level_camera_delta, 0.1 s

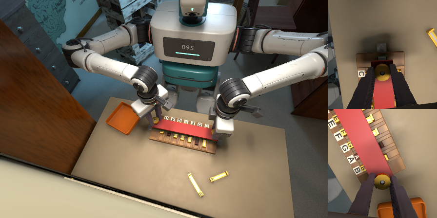R -82 619 325, 0 100 0, -76 0 -66, 30. L 157 619 262, 0 100 0, -16 0 -99, 30. Base. Camera 715, -6 85 52, 100 7 0

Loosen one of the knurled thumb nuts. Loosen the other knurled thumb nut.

R500498500500496500471 L500498500500495500490
